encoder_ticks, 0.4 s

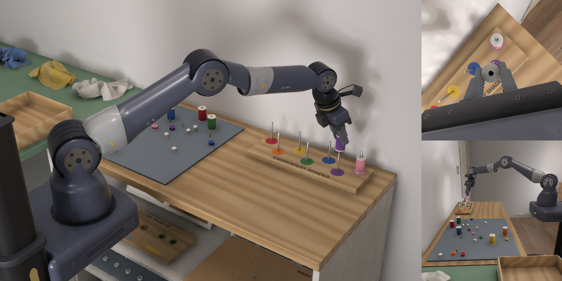R joints 32 73 25 0 60 0, 700 -399 140, 32 -20 -93, -53 -85 0, 29. Torso joints 534. Base. Camera -700 -991 1009, 69 52 -51, 59 -80 -3
2411,2881,2328,2046,2731,2046,29,534,0,0,2048

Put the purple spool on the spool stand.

2411,2890,2339,2046,2712,2046,24,534,0,0,2048
